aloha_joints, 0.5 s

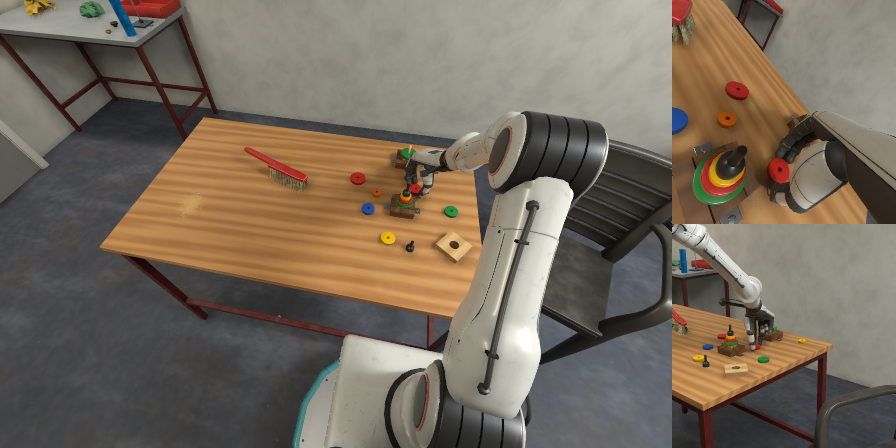R joints 5 43 90 48 29 -89, 761 29 22, 0 0 -100, 87 50 0, 43, tips 21 33 177, 34 97 178, 9 98 178, -14 57 94, -30 56 85. Torso joints 461. Base. Head 12 54. Camera 13 171 773, 57 12 -81, 20 -98 0
[0.094, 0.757, 1.572, 0.839, 0.502, -1.562, 0.32, 0.021, 0.033, 0.177, 0.034, 0.097, 0.178, 0.009, 0.098, 0.178, -0.014, 0.057, 0.094, -0.030, 0.056, 0.085, 0.461, 0.000, 0.000, 0.000, 0.203, 0.948]

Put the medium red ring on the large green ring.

[0.094, 0.761, 1.573, 0.861, 0.499, -1.583, 0.18, 0.021, 0.040, 0.176, 0.033, 0.091, 0.177, 0.009, 0.093, 0.178, -0.014, 0.057, 0.093, -0.030, 0.056, 0.084, 0.461, 0.000, 0.000, 0.000, 0.202, 0.948]
